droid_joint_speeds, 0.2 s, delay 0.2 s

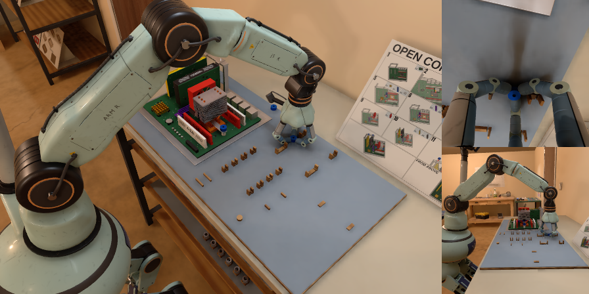R joints 13 38 77 4 55 5, 560 -135 8, 1 1 -100, 94 -34 1, 14, tips 0 -16 131, 12 7 132, -13 8 131. Torso joints 208. Base. Camera -37 -581 726, 42 56 -71, 78 -63 -4

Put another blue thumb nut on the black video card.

[-0.04, -0.07, -0.01, -0.01, 0.08, -0.13, 1.00, 0.000, 0.000, 0.000, 0.000, 0.000, 0.000, 0.000, 0.000, 0.000, 0.000, 0.000, 0.000, 0.00]
